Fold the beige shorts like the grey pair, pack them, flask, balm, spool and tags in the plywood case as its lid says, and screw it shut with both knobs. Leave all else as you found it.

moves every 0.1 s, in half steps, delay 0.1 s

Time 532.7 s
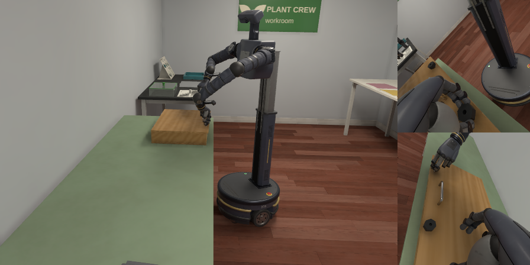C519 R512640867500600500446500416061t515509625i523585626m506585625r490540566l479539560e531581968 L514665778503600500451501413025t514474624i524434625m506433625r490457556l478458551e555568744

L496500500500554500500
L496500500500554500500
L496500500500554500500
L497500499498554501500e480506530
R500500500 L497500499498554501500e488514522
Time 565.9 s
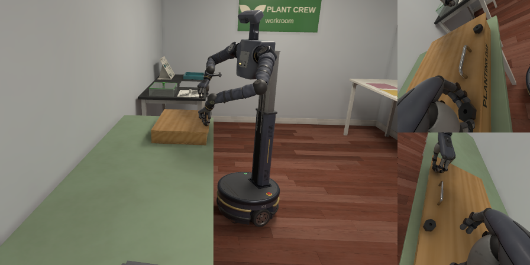C519 R512640867500600500446500416061t515509625i523585626m506585625r490540566l479539560e531581968 L514666778500600500546500411026t515474624i524433625m506433625r490460559l479460554e592593730

L502500499500538500500
L502500499500548500500
L502500499500554500500r499499499l500499499
L502500499500556500500
L502500499499556498500
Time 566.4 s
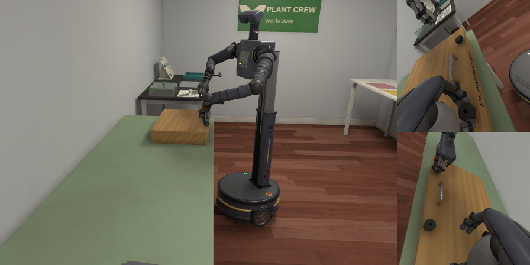C519 R512640867500600500446500416061t515509625i523585626m506585625r490540566l479539560e531581968 L514666778499600500507500400026t516474624i523432625m506433625r490459557l479460552e583593734

L502500499499556498500r500499499l500499499
L502500499500556500500
L502500499500556500500
L502500499500556500500
L502500499498556501500
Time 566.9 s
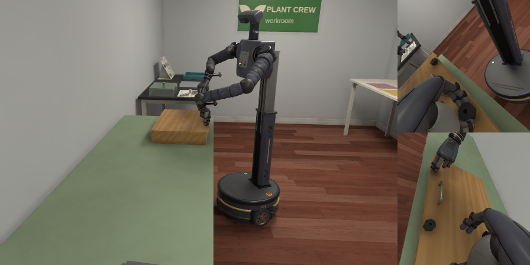C519 R512640867500600500446500416061t515509625i523585626m506585625r490540566l479539560e531581968 L514666778500600501456500410026t516474624i523432625m506433625r490458556l478458551e570592741

L502500499498554501500
L501498497499554498500
L501500497499556498500
L501500497500556500500
L501500497500554500500
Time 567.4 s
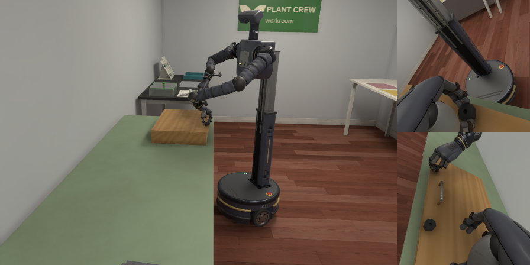C519 R512640867500600500446500416061t515509625i523585626m506585625r490540566l479539560e531581968 L514666778500600500417500444026t516474624i523432625m506433625r490458556l478458551e560590749

L501500497500554500500
L501500497498556501500t500481494m500510496r500499500
L501500497498556501500
L501498497500556500500
L499500498500554500500
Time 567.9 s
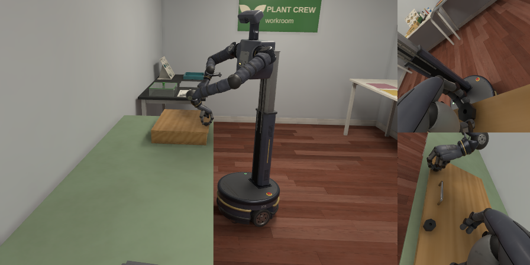C519 R512640867500600500446500416061t515509625i523585626m506585625r490540566l479539560e531581968 L514666778500600500400500492026t515474624i523433625m506433625r490457556l478458551e554588754

L499500498498554501500
L499498498498556501500
L499498498500556500500
L498500496500556500500
L498500496500554500500
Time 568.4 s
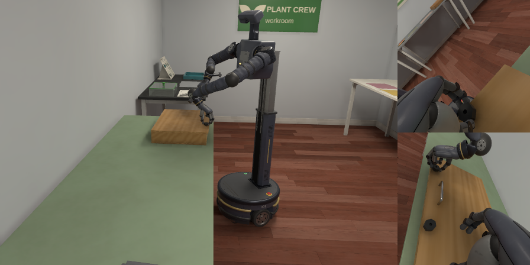C519 R512640867500600500446500416061t515509625i523585626m506585625r490540566l479539560e531581968 L514666778500600500409500542026t515474624i523433625m506433625r490457556l478458551e552585756

L499498498501554502500
L499498498501556502500
L499498498500556500500
L499500498500554500500
L499500498501554502500
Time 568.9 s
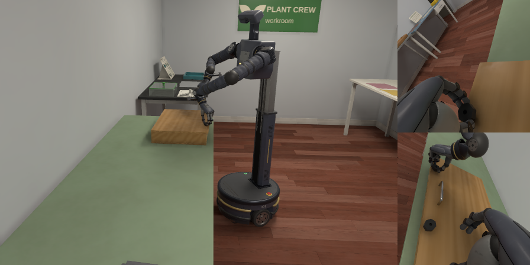C519 R512640867500600500446500416061t515509625i523585626m506585625r490540566l479539560e531581968 L514666779501600500442500581026t514474624i523433625m506433625r490457556l478458551e551582754

L499498498501556502500
L499498498500556500500
L497500499500554500500
L497500499501554502500
L499498498501556502500
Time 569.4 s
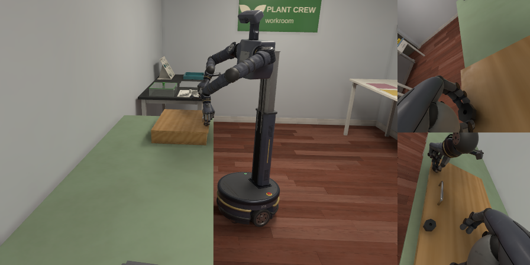C519 R512640867500600500446500416061t515509625i523585626m506585625r490540566l479539560e531581968 L514666779501600500489500599026t514475624i523433625m506434625r490457556l478458551e552576750

L497498499501556502500
L497500499500556500500
L497498499500556500500
L497498499501554502500
L497500499501554502500
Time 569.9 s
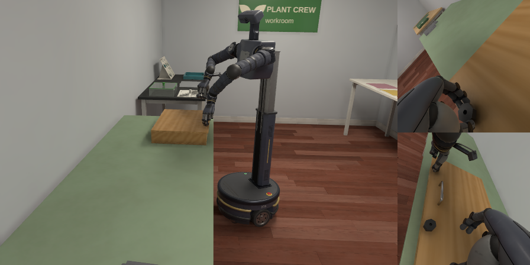C519 R512640867500600500446500416061t515509625i523585626m506585625r490540566l479539560e531581968 L514666779501600499540500591026t515475624i523434625m506434625r490457556l478458551e554570744

L497498499501556502500t502479494i500507498m499509496
L497498499501554502500
L497500499502544499500
L497500499502532499500e520496481
L497498499501516502500
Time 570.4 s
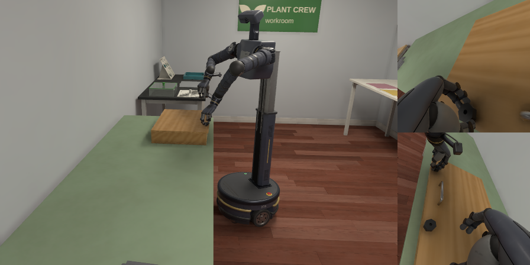C519 R512640867500600500446500416061t515509625i523585626m506585625r490540566l479539560e531581968 L514666779501600499577500564025t516475624i524434624m505434625r490457556l478458551e559566739

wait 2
Lt500484496i499505499m500506498
Lt500495499i500502500m500502499
Lt500501500i500499500m500499500
Lt500502500i500498500m500498500
Lt500503500i500496500m500496500
Lt500503500i500495500m500495500
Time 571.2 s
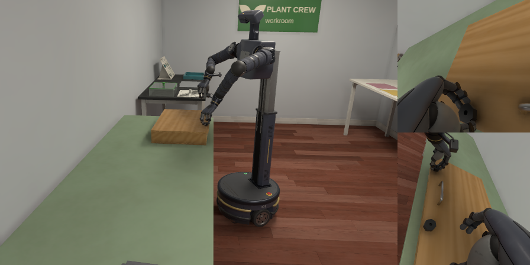C519 R512640867500600500446500416061t515509625i523585626m506585625r490540566l479539560e531581968 L513666778500600499579501561030t516478624i524432625m505433625r490457556l478458551e560566738

Lt499510499i500489500m500488500r500502503l500501504
Lt499509500r500501503l500501503
Lt499506500m501492500r500502507l501502506
Li500497500r500500504l500500503
L501500502500498500500r500501503l500500503
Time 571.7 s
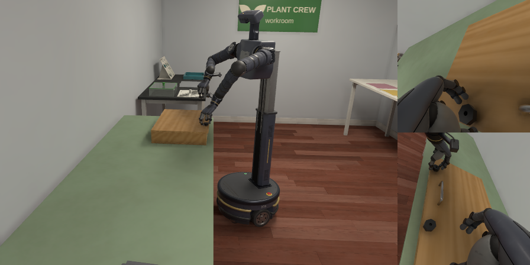C519 R512640867500600500446500416061t515509625i523585626m506585625r490540566l479539560e531581968 L513666778500600500579500561052t515488624i524421625m506420625r490459561l478460555e560566738

L501500502500484500500t500499500r500500502l500500502
L500500500500466500500
L500500500500444500500r500500502
L500500500500426500500r500500502l500500501
L500500500500420500500
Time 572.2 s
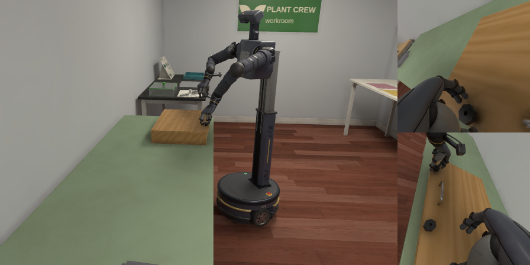C519 R512640867500600500446500416061t515509625i523585626m506585625r490540566l479539560e531581968 L513666779499600500557500582052t515487624i524420625m506420625r490459564l478460558e557571743

L500500500500418500500r500501501
L500500500500418500500r500501501l501501501
L502500499500420500500
L502500499500420500500
L500500500500420500500
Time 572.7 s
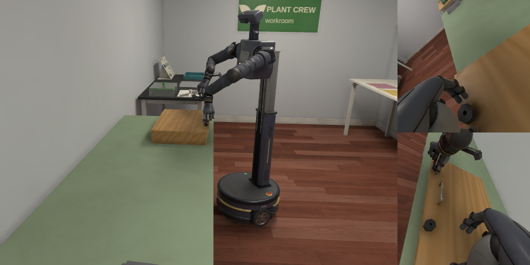C519 R512640867500600500446500416061t515509625i523585626m506585625r490540566l479539560e531581968 L513666778499600500484500599052t515487624i524420625m506420625r490460566l479461560e553580750

L499500498500418500500
L500500500500418500500
L502500499500420500500e490504516
L500500500500420500500
L499500498500420500500
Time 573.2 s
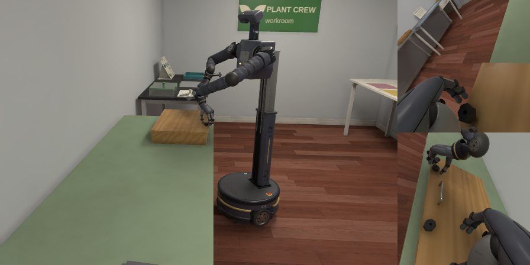C519 R512640867500600500446500416061t515509625i523585626m506585625r490540566l479539560e531581968 L513666778500600499420500560052t515487624i524420625m506420625r490460566l479461560e552585756

L502500499502420499500
L501500497501420502500
L502500499501418502500
L502500499500418500500
L502500499500420500500
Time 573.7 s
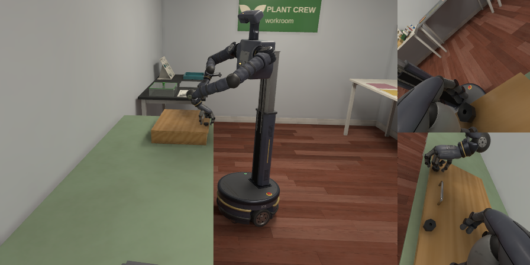C519 R512640867500600500446500416061t515509625i523585626m506585625r490540566l479539560e531581968 L514666778500600500401500488052t515487624i524420625m506420625r490460566l479461560e556589753

L502500499500420500500
L500500500500418500500
L502500499500418500500
L502500499500420500500
L502500499501420502500
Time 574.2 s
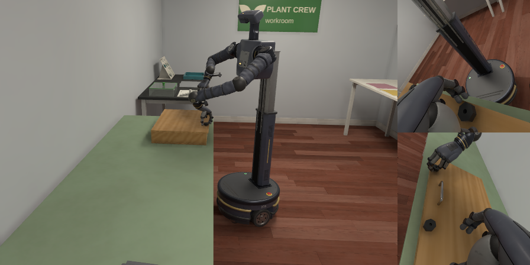C519 R512640867500600500446500416061t515509625i523585626m506585625r490540566l479539560e531581968 L514666778500600500436500423052t515487624i524420625m506420625r490460566l479461560e567592743

L501500502501418502500
L501500502500418500500
L501500502500418500500
L502500499500418500500
L502500499500422500500
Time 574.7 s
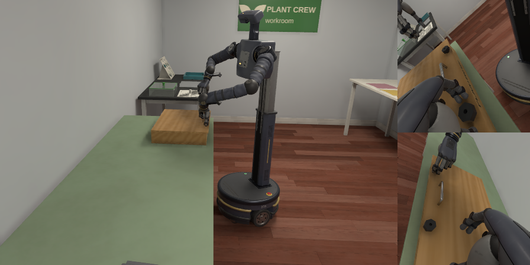C519 R512640867500600500446500416061t515509625i523585626m506585625r490540566l479539560e531581968 L514666778500600500507500400052t515487624i524420625m506420625r490460566l479461560e585593733

L501500502501436502500
L501500502501454502500
L500500500500474500500
hold
hold
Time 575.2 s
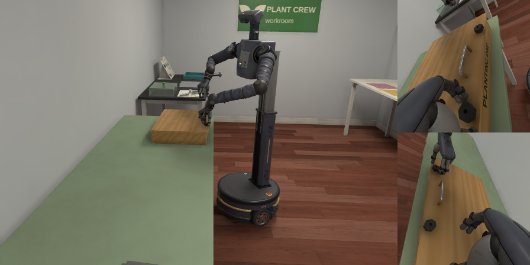C519 R512640867500600500446500416061t515509625i523585626m506585625r490540566l479539560e531581968 L514666778500600500549500413052t515487624i524420625m506420625r490460566l479461560e593592729

Lt500496500i499504500m500504500
Lt500488500i499512500m500511500
Lt500488500m500511500
Lt500489500i500511500m500511500
Lt500491500i500508500m500509500
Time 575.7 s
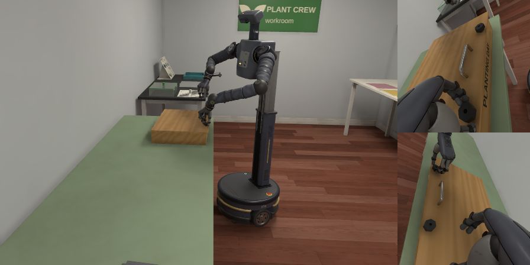C519 R512640867500600500446500416061t515509625i523585626m506585625r490540566l479539560e531581968 L514666778500600500549500413031t515476624i523430625m506430625r490460566l479461560e593593729

L500500500t500498499i500500499m500500499r500500499
Lt501491497i499502499m500502498r500500497l500500498
Lt502484495i499505498m499505497l501500497
Li499507499r500500497
Lt502484496i499510498m500509498r500500497l501499497
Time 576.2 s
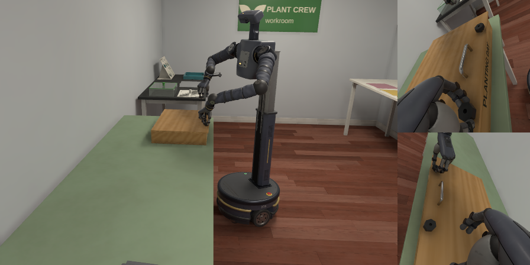C519 R512640867500600500446500416061t515509625i523585626m506585625r490540566l479539560e531581968 L514666778500600500549500413027t515473624i524431625m506432624r490460563l479461557e593593729

Lr500500497
Lt502483496i499510498r500500497l500500498
Lr500500497l500500498
L500500500500502500500l500500498
L500500500500512500500
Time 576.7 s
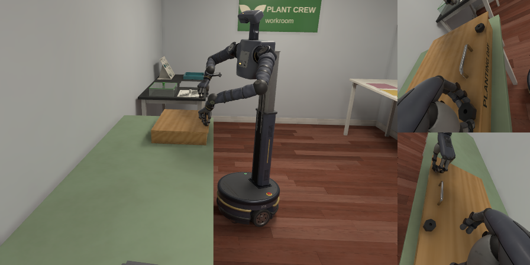C519 R512640867500600500446500416061t515509625i523585626m506585625r490540566l479539560e531581968 L514666778500600500548500413026t515474624i524433625m507433625r491460559l479460554e593593729

L500500500500522500500r499499498l500499498
L501500502500536500500
L503500501500548500500
L502500499500554500500r500499499l500499499
L502500499500554500500t500481494m499509497
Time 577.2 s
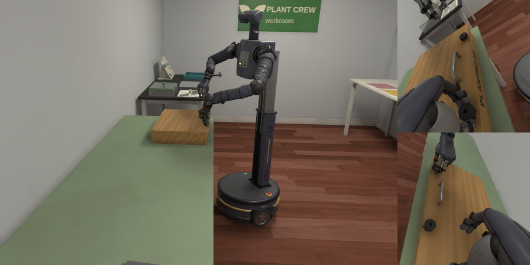C519 R512640867500600500446500416061t515509625i523585626m506585625r490540566l479539560e531581968 L514666778500600500515500401026t516474624i524432625m506433625r490459557l479459552e586593733

L502500499500554500500
L502500499500554500500r500498499
L500500500499554498500
L500500500499552498500
L500500500498552501500t500488497i499507498m501506498
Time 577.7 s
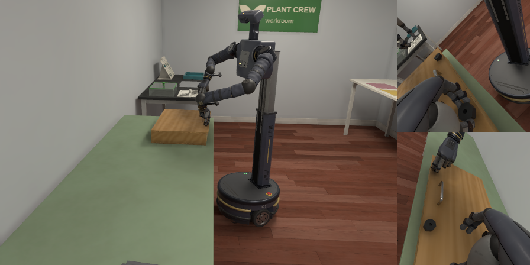C519 R512640867500600500446500416061t515509625i523585626m506585625r490540566l479539560e531581968 L514666778500600500466500406025t515473624i524432625m505433625r490457556l478459551e573593739

L502500499498554501500
L502498499500554500500
L502500499500554500500
L499500498500552500500t501486496
L501500497499552498500
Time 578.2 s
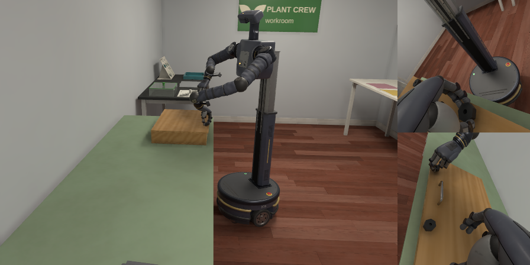C519 R512640867500600500446500416061t515509625i523585626m506585625r490540566l479539560e531581968 L514666778500600500425500434026t515474624i524433625m506433625r490457556l478459551e563591747

L501500497500554500500
L500500500498554501500t501485496i499508498m500508497
L500498500498552501500t501483495i499509498
L501498497500552500500t501486496i499507498m500507497
L501500497500554500500
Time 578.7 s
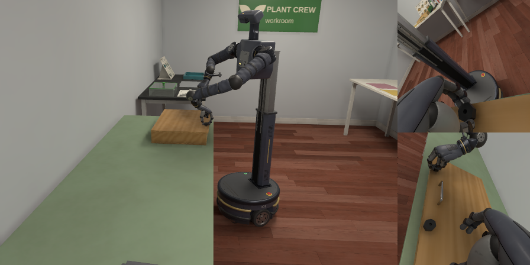C519 R512640867500600500446500416061t515509625i523585626m506585625r490540566l479539560e531581968 L514666778500600500403500477026t515474624i524433625m506433625r490457556l478459551e556589753

L499498498500554500500t501485496i498507498
L499498498500552500500t502482495i498508498m500508497
L499498498500552500500t502480495i498510498m500509497
L499498498498554501500
L499498498498554501500i499510497
